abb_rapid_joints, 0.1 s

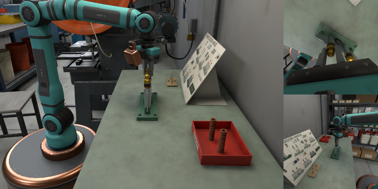R joints 15 -4 103 0 82 122, 595 -143 155, 0 0 -100, 68 -73 0, 26. Camera 609 -1116 498, -4 91 -42, 100 4 -2
MoveAbsJ [15.0,-4.2,102.6,-0.1,81.5,122.1], vmax, fine, tool0;
g_MoveTo 26.5;

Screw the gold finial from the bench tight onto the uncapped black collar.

MoveAbsJ [15.0,-4.2,102.6,0.0,81.6,121.7], vmax, fine, tool0;
g_MoveTo 54.5;
